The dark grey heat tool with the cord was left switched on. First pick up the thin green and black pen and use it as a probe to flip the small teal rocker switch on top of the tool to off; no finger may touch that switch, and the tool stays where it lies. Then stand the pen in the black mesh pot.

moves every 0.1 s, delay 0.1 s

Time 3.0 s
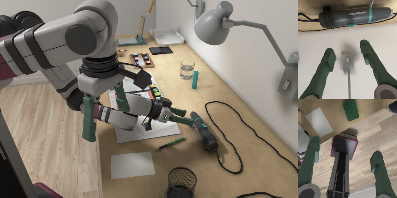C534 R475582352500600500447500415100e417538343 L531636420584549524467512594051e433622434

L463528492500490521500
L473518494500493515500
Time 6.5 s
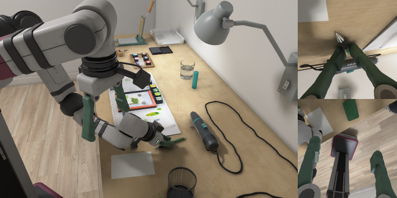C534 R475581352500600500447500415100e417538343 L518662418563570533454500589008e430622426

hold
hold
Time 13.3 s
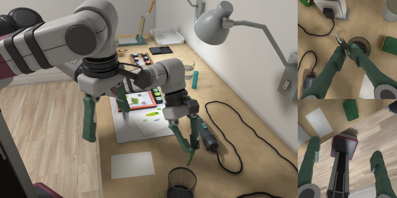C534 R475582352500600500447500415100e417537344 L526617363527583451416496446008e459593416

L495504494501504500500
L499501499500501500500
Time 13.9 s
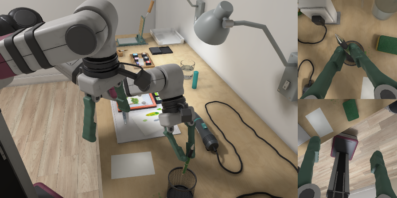C534 R475582352500600500447500415100e417537344 L523619359524583450412497453008e458593414

L500517499501500501500
L500528499502500501500
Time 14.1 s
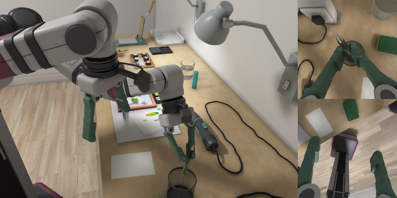C534 R475582352500600500447500415100e417537344 L523620359524583450412497453008e458594414

L500534498502500501500
L500536498502500501500
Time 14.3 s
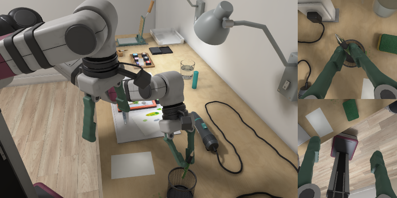C534 R475582352500600500447500415100e417537344 L523626359523584451412496453008e457595413

L501534498
L501529498501500500500
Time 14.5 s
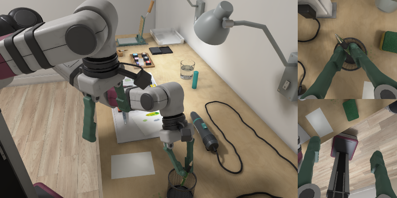C534 R475582352500600500447500415100e417537344 L523634359521585452412496454008e456595411

L500523499
L500515500501500500500
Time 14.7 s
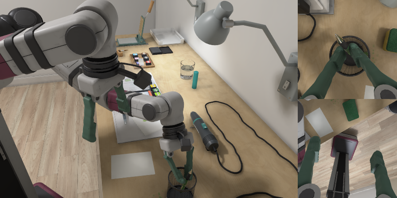C534 R475582352500600500447500415100e417537344 L523641358521585452411496454008e455595410

L500509500
L500503500
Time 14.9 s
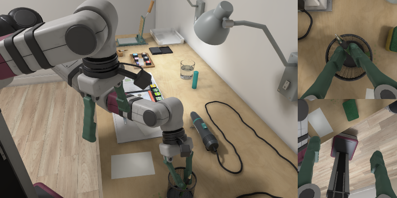C534 R475582352500600500447500415100e417537344 L523645358521586453411496454008e455594409

hold
hold
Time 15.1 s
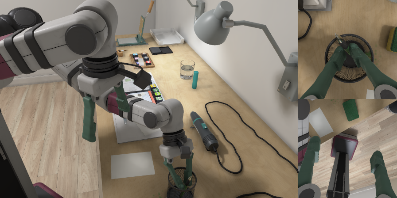C534 R475582352500600500447500415100e417537344 L523645358521586453411497454008e455594409

L500501500501500500511
hold
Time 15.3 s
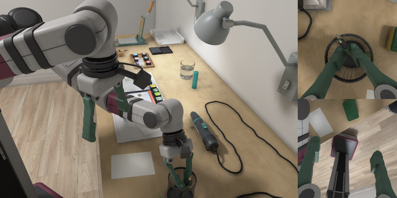C534 R475582352500600500447500415100e417537344 L523645358521586453411497454008e455594409

L499501501500500500500
hold
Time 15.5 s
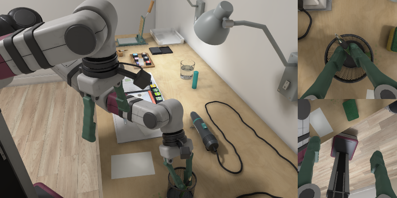C534 R475582352500600500447500415100e417537344 L523646358521586454411497454008e455594409

hold
L500499500
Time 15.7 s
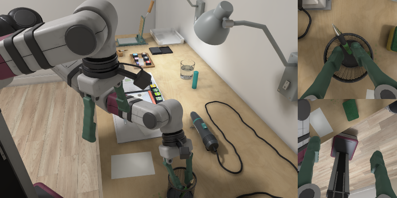C534 R475582352500600500447500415100e417538344 L523646358521586453411497454019e455595409

L500497500
L499493503
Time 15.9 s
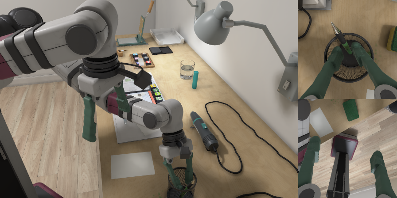C534 R475582352500600500447500415100e417537344 L523646358521586453411497454019e455595409

L497486507
L494479512
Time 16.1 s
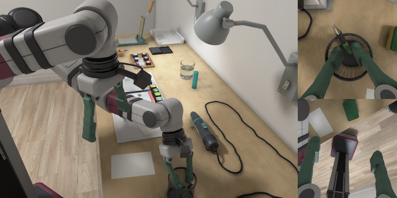C534 R475582352500600500447500415100e417537344 L523644358521586453411497454019e455595410

L492473515
L492470517
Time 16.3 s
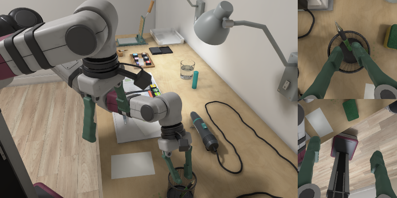C534 R475582352500600500447500415100e417537344 L522640361522586453411497454019e454598413

L492469517
L492470516
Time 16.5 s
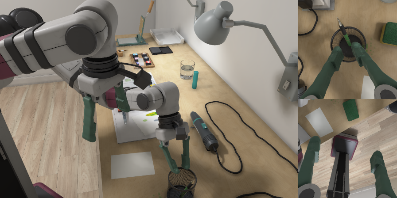C534 R475582352500600500447500415100e417537344 L520633365522586453412497453019e454600417

L493476513
L495484509
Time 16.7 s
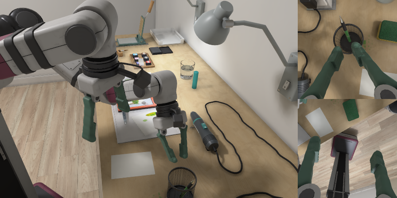C534 R475582352500600500447500415100e417537344 L518626368522586453412497453019e455601420

L498490505
hold
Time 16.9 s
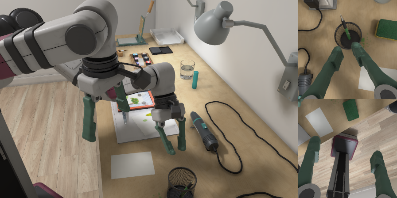C534 R475582352500600500447500415100e417537344 L517623371522586453412497453019e455601422

hold
hold
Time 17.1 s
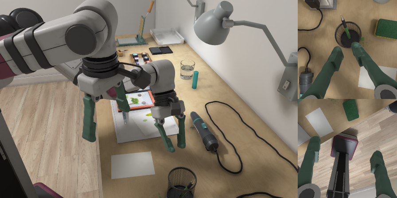C534 R475582352500600500447500415100e417537344 L517622371522586453411497454019e456601422

hold
hold
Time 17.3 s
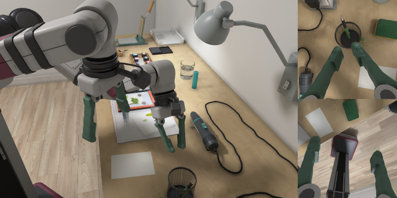C534 R475582352500600500447500415100e417537344 L517622371521586453411497454019e456601422

hold
hold
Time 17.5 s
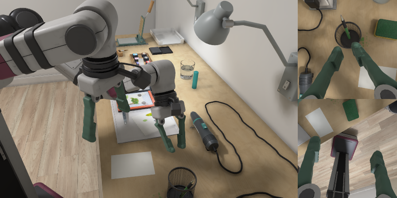C534 R475582352500600500447500415100e417537344 L517622371521586453411497454019e456601422

hold
hold
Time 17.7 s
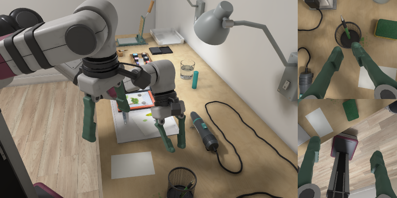C534 R475582352500600500447500415100e417537344 L517622371521586453411497454019e456601422

hold
hold
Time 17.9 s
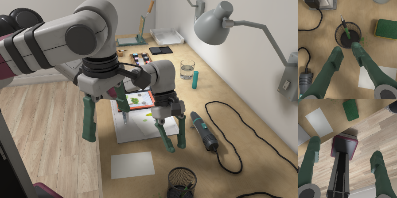C534 R475582352500600500447500415100e417537344 L517622371521586453411497454019e456601422

hold
hold
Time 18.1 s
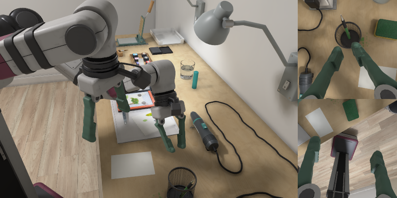C534 R475582352500600500447500415100e417537344 L517622371521586453411497454019e456601422

hold
hold
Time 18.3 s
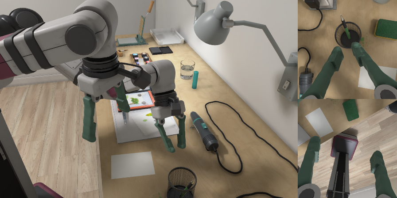C534 R475582352500600500447500415100e417537344 L517622371521586453411497454019e456601422

hold
hold
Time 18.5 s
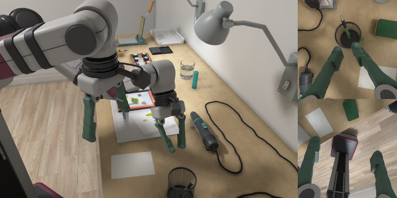C534 R475582352500600500447500415100e417537344 L517622371521586453411497454019e456601422

done
